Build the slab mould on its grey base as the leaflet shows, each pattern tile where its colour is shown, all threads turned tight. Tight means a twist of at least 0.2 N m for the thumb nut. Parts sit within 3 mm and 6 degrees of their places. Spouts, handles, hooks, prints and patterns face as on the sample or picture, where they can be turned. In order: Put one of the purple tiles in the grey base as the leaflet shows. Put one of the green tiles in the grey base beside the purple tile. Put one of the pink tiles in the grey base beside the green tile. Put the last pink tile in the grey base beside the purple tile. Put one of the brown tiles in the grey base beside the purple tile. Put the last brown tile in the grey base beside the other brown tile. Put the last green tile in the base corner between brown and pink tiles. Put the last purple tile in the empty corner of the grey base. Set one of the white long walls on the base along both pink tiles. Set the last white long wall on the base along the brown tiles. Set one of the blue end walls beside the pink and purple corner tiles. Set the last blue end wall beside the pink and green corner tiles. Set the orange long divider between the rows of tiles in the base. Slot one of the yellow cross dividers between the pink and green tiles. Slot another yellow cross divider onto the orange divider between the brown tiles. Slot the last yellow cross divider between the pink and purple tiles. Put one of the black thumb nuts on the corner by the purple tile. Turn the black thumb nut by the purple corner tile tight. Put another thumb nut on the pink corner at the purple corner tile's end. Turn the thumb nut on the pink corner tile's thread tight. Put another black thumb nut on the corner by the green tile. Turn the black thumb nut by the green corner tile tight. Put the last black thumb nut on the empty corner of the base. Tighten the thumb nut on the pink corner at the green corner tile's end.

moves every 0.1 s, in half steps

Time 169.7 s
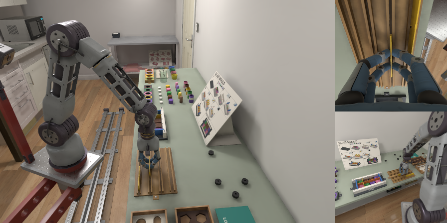C529 R479662424500600499400500491000t518492647i518508647m482508647r482492647e416530437

R500490500t500516491i500475486m500475486r500524486
R499466502500498500500i500477487m500477487
R499438513501492498500
R500414530500484500500
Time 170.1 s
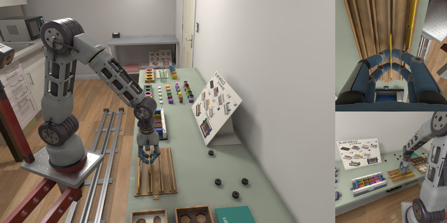C529 R479654426501600500401501488000t518493646i518507646m482507646r482493646e411529438

R500410550500474500500
R499422568500466500500
R498446579502462501500
R499462581502460501500
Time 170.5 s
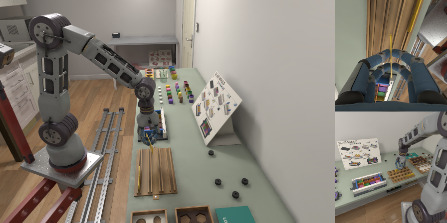C529 R479640439501600500406501465000t518493646i518507646m482507646r482493646e400525443

R497476580500458500500
R497486580500458500500
R497492580502460501500
R499496581502460501500
